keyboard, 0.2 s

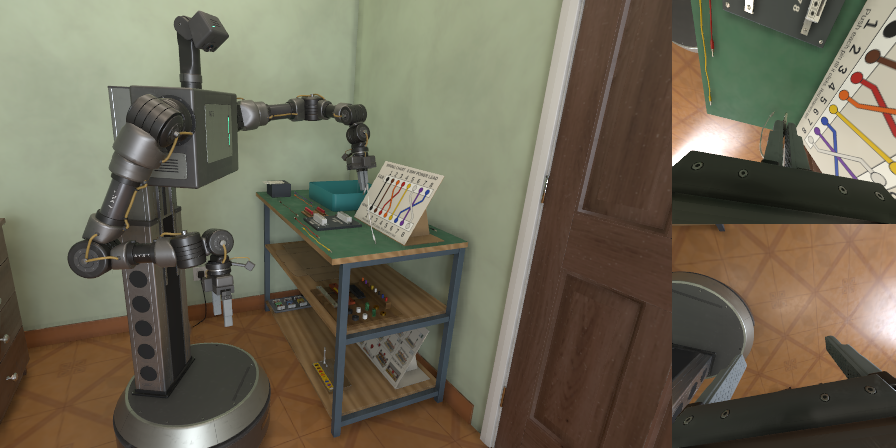R -290 564 958, 9 98 -20, 50 -22 -84, 110. L 124 289 1507, 16 96 -24, 87 -2 49, 5. Base. Camera 1265, 1 28 96, 100 -5 0

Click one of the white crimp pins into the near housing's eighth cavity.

L> a35 f19 w23 k4 q8 l5 x5
